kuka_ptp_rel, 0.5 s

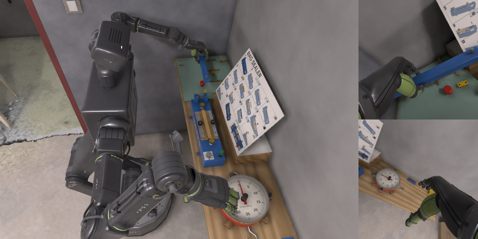R joints -9 100 62 92 98 -105 11, 342 -477 429, 0 0 -100, 100 0 0, 96, tips 15 -12 123, 21 106 124, 4 106 125, -13 107 122, -28 104 102. L joints 81 101 -87 119 62 -33 42, 446 439 150, 32 -10 -94, -94 -11 -31, 14, tips 15 -26 124, 17 -65 125, 7 -45 63, -10 -42 56, -22 -41 51. Torso joints 420. Base. Camera 233 -730 1095, 5 62 -79, 100 -5 3

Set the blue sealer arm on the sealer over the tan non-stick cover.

R: PTP_REL {A1 0.00, A2 -0.44, A3 -0.06, A4 0.52, A5 -0.18, A6 0.07, A7 0.12}
L: PTP_REL {A1 3.94, A2 -6.63, A3 -2.00, A4 16.05, A5 -18.62, A6 -15.53, A7 25.39}
L: GRIP(0.0)
SET_torso({t1 2.7})
